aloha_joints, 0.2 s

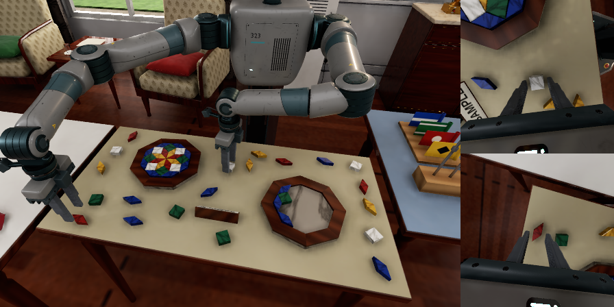R joints 88 55 -94 56 -88 84 -85, 680 -604 58, 0 0 -100, -100 7 0, 40. L joints 88 -4 -100 100 -94 80 -6, 448 -152 25, 0 0 -100, -93 36 0, 51. Torso joints 649. Base. Camera 1112 -145 695, -73 0 -68, -1 100 1
[1.539, -0.066, -1.752, 1.750, -1.638, 1.399, -0.111, 0.40, 1.534, 0.965, -1.642, 0.980, -1.536, 1.473, -1.486, 0.32, 0.649, 0.000, 0.000, 0.000]

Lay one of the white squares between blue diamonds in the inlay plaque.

[1.537, -0.066, -1.754, 1.748, -1.639, 1.397, -0.117, 0.40, 1.534, 0.964, -1.642, 0.979, -1.536, 1.473, -1.486, 0.32, 0.649, 0.000, 0.000, 0.000]
